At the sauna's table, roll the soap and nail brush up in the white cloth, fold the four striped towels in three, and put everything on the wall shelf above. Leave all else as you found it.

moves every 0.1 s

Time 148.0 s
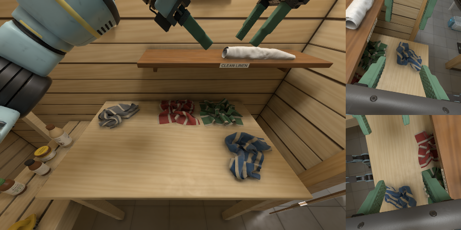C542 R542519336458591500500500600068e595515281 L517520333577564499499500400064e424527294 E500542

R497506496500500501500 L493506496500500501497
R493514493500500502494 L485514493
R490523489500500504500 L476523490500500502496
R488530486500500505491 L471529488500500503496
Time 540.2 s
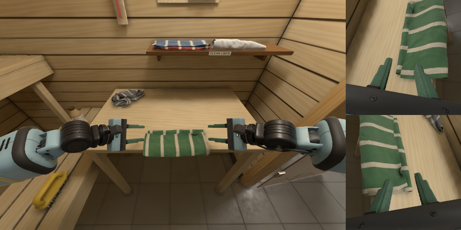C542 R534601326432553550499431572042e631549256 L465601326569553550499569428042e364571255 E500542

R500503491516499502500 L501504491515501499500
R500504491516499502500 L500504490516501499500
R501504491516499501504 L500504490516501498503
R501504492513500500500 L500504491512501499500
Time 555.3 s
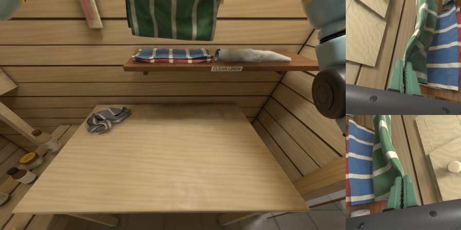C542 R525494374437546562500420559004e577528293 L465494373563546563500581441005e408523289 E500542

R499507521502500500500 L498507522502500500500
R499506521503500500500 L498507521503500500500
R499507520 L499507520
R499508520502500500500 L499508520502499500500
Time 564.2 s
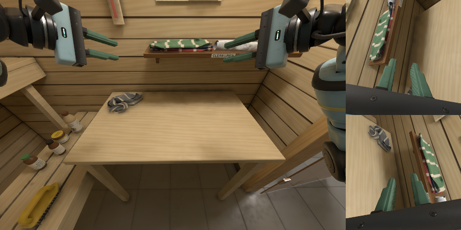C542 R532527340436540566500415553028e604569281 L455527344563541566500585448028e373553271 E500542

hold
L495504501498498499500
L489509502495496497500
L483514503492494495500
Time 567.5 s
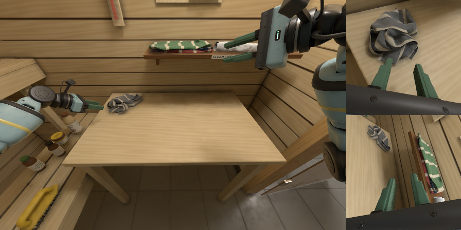C542 R532527341436540566500415552028e604569282 L399600374551564558575501434040e372574267 E500542

B534502501
B522501500
hold
hold
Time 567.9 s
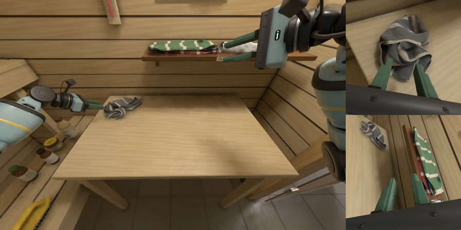C542 R532528340436541565500415553028e604569280 L399601373551564557575500433040e373574264 E500542

hold
hold
hold
hold
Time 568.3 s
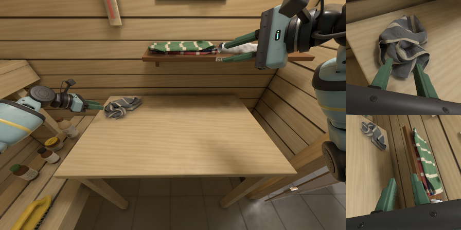C542 R532527340436540566500415553028e604569280 L399601373551564557575500434040e373574265 E500542

hold
hold
hold
L498511504498503502493
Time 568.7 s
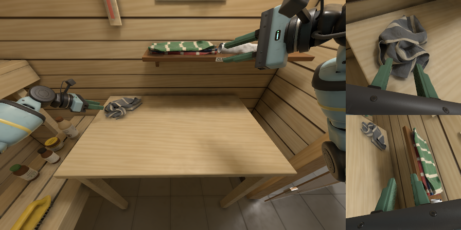C542 R532527340436540566500415553028e604569281 L399601373551564558575500433040e373574265 E500542

L497522507496506504487
L498527509495507505500
L498525507495506505500
L499515504497504503500
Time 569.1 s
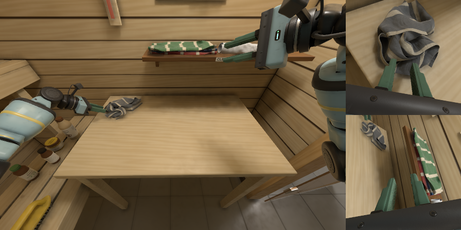C542 R532527340436540566500415553028e604569281 L397611376552571548568500427027e381573274 E500542

L499505501
hold
L499500500
L500501501499500501500
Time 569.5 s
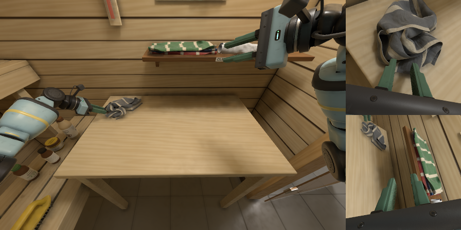C542 R532527340436540566500415553028e604569281 L397612377552572547567500426027e382573275 E500542

L502504502
L504507504499500502500
L505509505498500502500
L505508505498500502500
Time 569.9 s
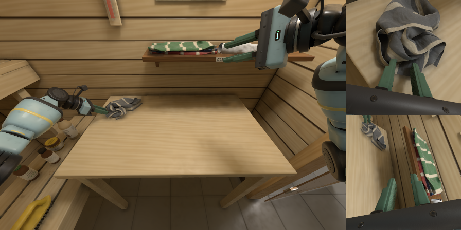C542 R532527340436540566500415553028e604569281 L399615378550574545567500426027e385572278 E500542

L503506502
hold
hold
hold
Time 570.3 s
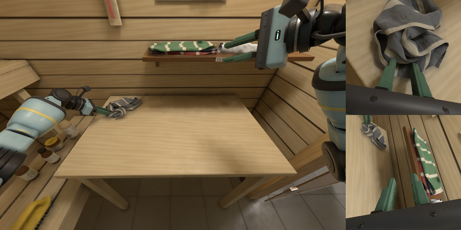C542 R532527340436540566500415553028e604569281 L399616379549575545567500426027e386572278 E500542

hold
L500501500
L500503500
L500504500
L500504500
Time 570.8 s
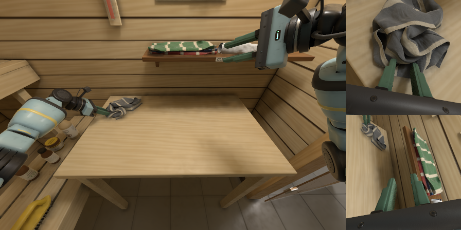C542 R532527340436540566500415553028e604569281 L399617379549575545567500426027e387573278 E500542

L500503500
L500503500
L500504500
L500504500
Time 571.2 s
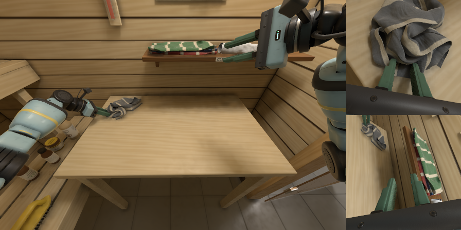C542 R532527340436540566500415553028e604569281 L399618379549575545567500426028e387573279 E500542

L500504500
L500505500
hold
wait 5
L500505500499500501490
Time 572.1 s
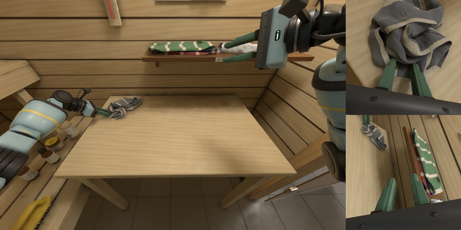C542 R532527341436540566500415552028e604569281 L399619379550574545567500426028e387573279 E500542

L500506500499500501490
L500505500500500501490
L499505500500500501495
hold
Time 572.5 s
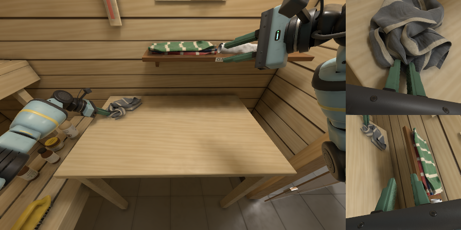C542 R532527341436540566500415552028e604569281 L399619379550574545567500426013e387574279 E500542

hold
L499506500499500501493
L499505500499500501493
hold
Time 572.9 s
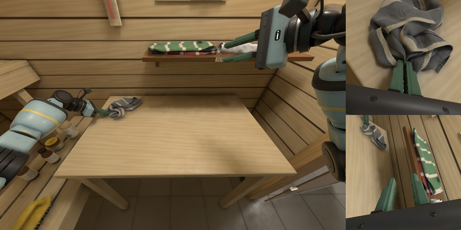C542 R532527341436540566500415552028e604569281 L399619379550574545567500426004e387573279 E500542

hold
L499506500
hold
L499505500
hold
hold
hold
hold
L499506500
hold
hold
hold
hold
L499505500
hold
hold
hold
L500506500
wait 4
L499505500
hold
hold
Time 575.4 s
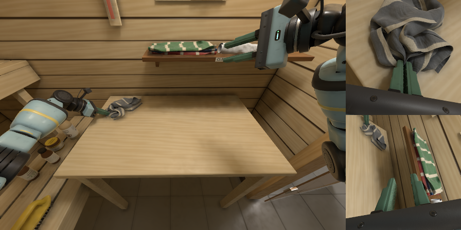C542 R532527341436540566500415552028e604569281 L399619379549574545567500426004e387573279 E500542

hold
L500506500
hold
hold
hold
hold
hold
L499505500
hold
hold
L500506500
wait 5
L500505500
hold
hold
hold
L500506500
hold
hold
hold
L500505500499500500510
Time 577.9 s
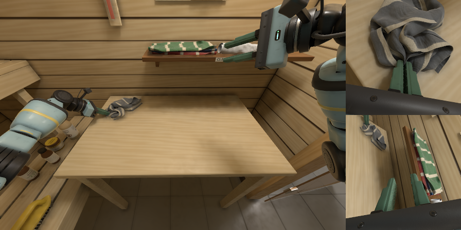C542 R532527341436540566500415552028e604569281 L399619379549574545567500426004e387573279 E500542

hold
hold
L500505499500500501500
hold
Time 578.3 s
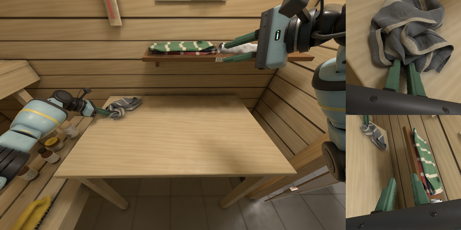C542 R532527340436540566500415552028e604569281 L399619379550574545567500426014e387573279 E500542

L500504499
hold
L501505499
L501505499499500501511
hold
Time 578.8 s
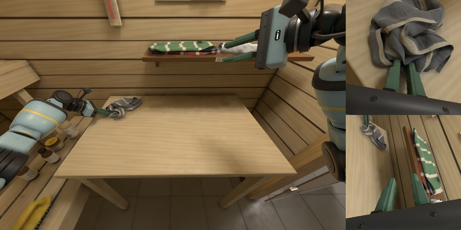C542 R532527340436540566500415552028e604569281 L399619379549574545568500426019e387574279 E500542

L500504500
hold
L500504499
L499504497
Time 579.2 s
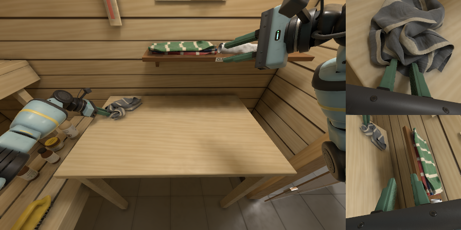C542 R532527340436540566500415553028e604569281 L399619379549574545568500426024e387573279 E500542

L497503495
L495504493
L494504491
L493504489
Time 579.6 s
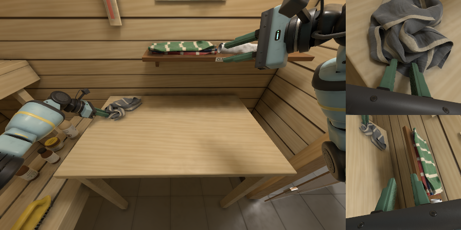C542 R532527340436540566500415552028e604569281 L398619376549574545568500426024e384575276 E500542

L493504489
L494504490
L495504492
L496504495
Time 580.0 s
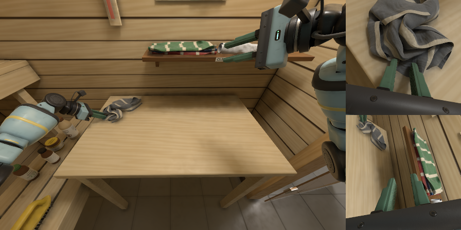C542 R532527340436540566500415552028e604569281 L396619373549574545568500426024e380576272 E500542

L497504497
hold
hold
hold
hold
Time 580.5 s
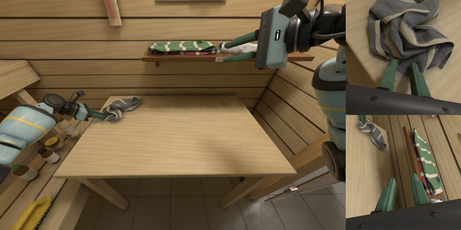C542 R532527340436540566500415553028e604569281 L395619372549574545568500426025e379576271 E500542

L500498500501504499500
L499495500502508498500
L500496500502506498500
hold
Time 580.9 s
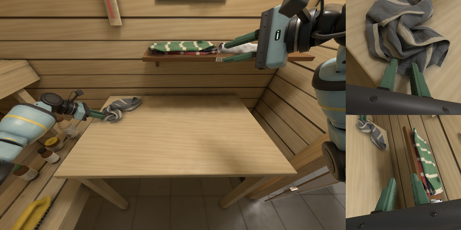C542 R532527340436540566500415553028e604569281 L395617372554572543562500422025e381575273 E500542

hold
hold
L500499502500505500500
L500499503501509499500
L501499503501508498500
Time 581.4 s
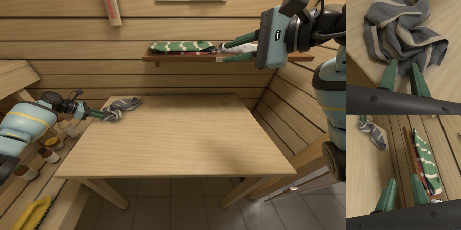C542 R532527340436540566500415553028e604569281 L395617373558571540557500418025e385573277 E500542

L500500502501506499500
L500500502501506499500
L501500500500505499500e527475523
hold
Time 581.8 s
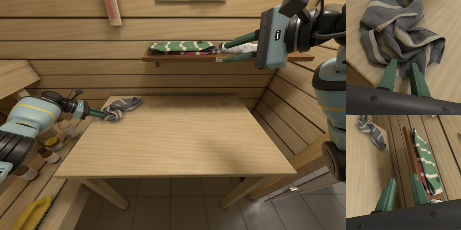C542 R532527340436540566500415553028e604569281 L395617373563570535549500413025e394565286 E500542

hold
hold
hold
hold
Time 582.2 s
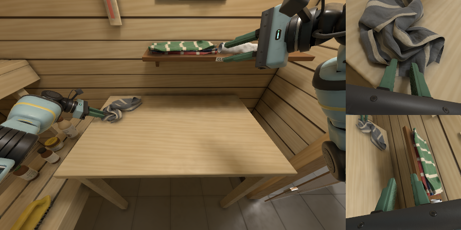C542 R532527340436540566500415553028e604569281 L395617373563570535549500413025e395564286 E500542

L501501500
L501503499
L500504499
L500503499
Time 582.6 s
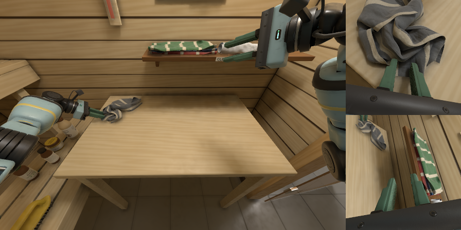C542 R532527340436540566500415553028e604569281 L395618373563570535549499413025e394565286 E500542

hold
L500501500
hold
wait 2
L500501500
